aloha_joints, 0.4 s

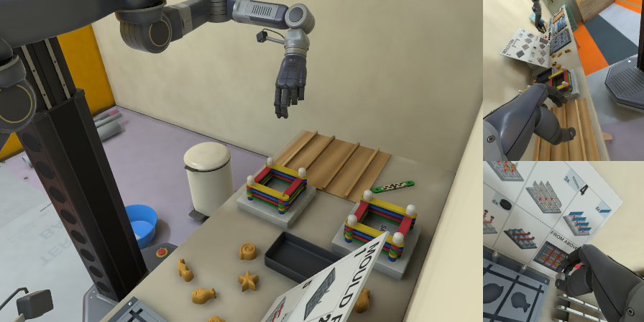R joints 87 61 -67 86 55 -71 4, 468 -533 910, 0 -1 -100, 96 -29 0, 11, tips 15 32 125, 24 58 126, 6 58 125, -10 40 64, -21 39 58. L joints 77 89 -93 87 126 -78 -78, 420 321 941, 0 0 -100, -12 99 0, 53, tips 15 -13 124, 24 -81 126, 6 -80 125, -10 -41 66, -21 -39 59. Torso joints 544. Base. Camera 715 -511 1397, -39 72 -58, 90 43 -7
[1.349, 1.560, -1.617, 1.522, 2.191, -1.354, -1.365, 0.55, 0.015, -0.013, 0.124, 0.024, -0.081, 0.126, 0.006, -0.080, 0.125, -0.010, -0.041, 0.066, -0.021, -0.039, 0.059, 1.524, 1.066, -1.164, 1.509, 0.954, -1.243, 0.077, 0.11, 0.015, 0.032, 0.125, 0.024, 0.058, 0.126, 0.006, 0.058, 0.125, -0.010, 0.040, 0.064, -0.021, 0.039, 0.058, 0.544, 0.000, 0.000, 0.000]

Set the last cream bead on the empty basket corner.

[1.349, 1.561, -1.616, 1.522, 2.192, -1.355, -1.365, 0.55, 0.015, -0.013, 0.124, 0.024, -0.081, 0.126, 0.006, -0.080, 0.125, -0.010, -0.041, 0.066, -0.022, -0.039, 0.059, 1.490, 0.996, -1.245, 1.804, 0.797, -1.367, 0.374, 0.00, 0.015, 0.036, 0.124, 0.023, 0.055, 0.126, 0.006, 0.057, 0.125, -0.010, 0.040, 0.064, -0.021, 0.039, 0.059, 0.544, 0.000, 0.000, 0.000]
